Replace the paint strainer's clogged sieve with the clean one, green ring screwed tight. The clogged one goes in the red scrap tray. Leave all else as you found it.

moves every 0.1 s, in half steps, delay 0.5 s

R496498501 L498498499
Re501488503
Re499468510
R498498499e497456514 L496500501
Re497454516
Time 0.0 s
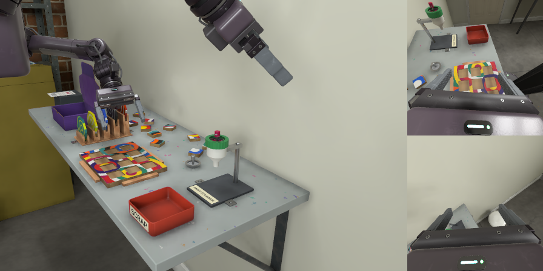C521 R529516386571565528514526404110e424466316 L440580488538564433410508456110e340526543

Re495452520
R496498501e497452522
Re498452525
R496500505500500500480e503460522
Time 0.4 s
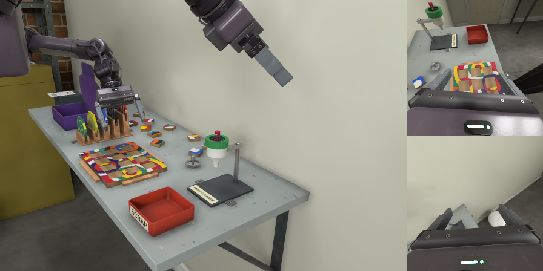C521 R529516386571565527514526404110e423462317 L440580487538564433410508456110e340526543

R494506513501502503500e516480514
R490512524501508509500
R485526544500512517500
R483536562501516522500
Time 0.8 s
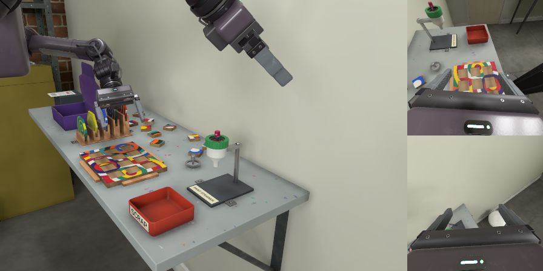C521 R529516386571565528514526404110e422452321 L440580487538564433410508456110e340526543

R482540572502520526500
R480538571502520526500e612530532
R479534562502518524500e596524539
R479526554502516520500e578502550
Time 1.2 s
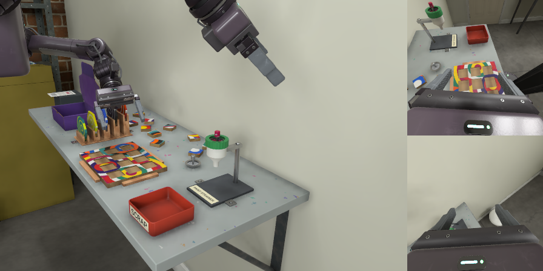C521 R527518390569568525509527404090e425446325 L440580487538564433410508456110e340526543

R479524556502516520500e563468570
R478530564503516522500e558450590
R477536574504518527500
R477538581504518527500
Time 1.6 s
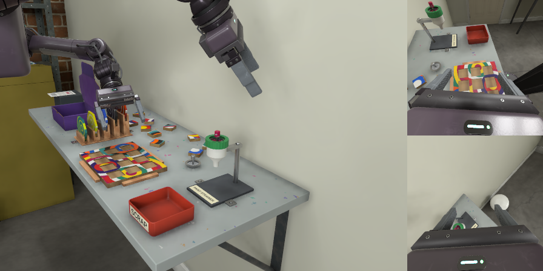C521 R524528405557580517490528404090e446451329 L441580488538564433410508456110e340526543

R474542582503520528500
R472542581503520528500e552508596
R473542578503520528500e556536578
R477544568504520527500e551544568
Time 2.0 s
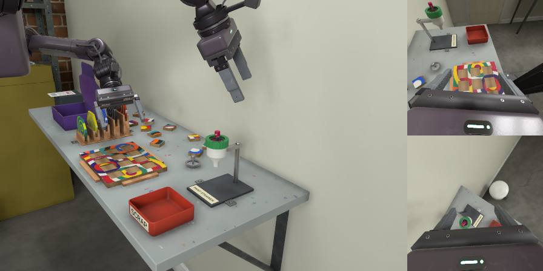C521 R520534418545589512473526407090e461446344 L440580487538564433410508456110e340526543

R479542554503516522500e536534563
R486534533503510516500
R493522514501506509500
R495508502
